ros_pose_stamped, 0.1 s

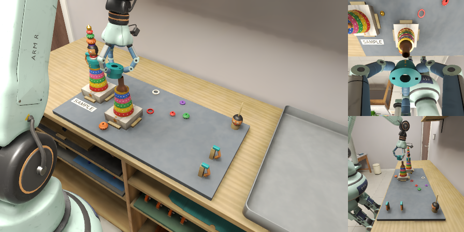R 406 148 245, -22 0 -98, -49 -86 11, 50, tips 0 -34 139, 27 16 135, -30 17 136. Base. Camera -107 -354 678, 66 35 -67, 52 -85 7
pose: {position: {x: 0.4058, y: 0.1481, z: 0.2453}, orientation: {x: 0.960, y: -0.258, z: -0.107, w: 0.027}}
gripper: {position: 0.0504}
thumb: {thumb_x: 0.0000, thumb_y: -0.0341, thumb_z: 0.1387}
index: {index_x: 0.0268, index_y: 0.0160, index_z: 0.1349}
middle: {middle_x: -0.0299, middle_y: 0.0167, middle_z: 0.1360}
base: {forward: 0.0000, left: 0.0000, turn_left: 0.000}

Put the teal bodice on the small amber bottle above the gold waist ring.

pose: {position: {x: 0.4236, y: 0.1462, z: 0.2353}, orientation: {x: 0.958, y: -0.258, z: -0.118, w: 0.029}}
gripper: {position: 0.0353}
thumb: {thumb_x: 0.0000, thumb_y: -0.0264, thumb_z: 0.1358}
index: {index_x: 0.0144, index_y: 0.0126, index_z: 0.1295}
middle: {middle_x: -0.0157, middle_y: 0.0105, middle_z: 0.1298}
base: {forward: -0.0002, left: 0.0002, turn_left: 0.000}
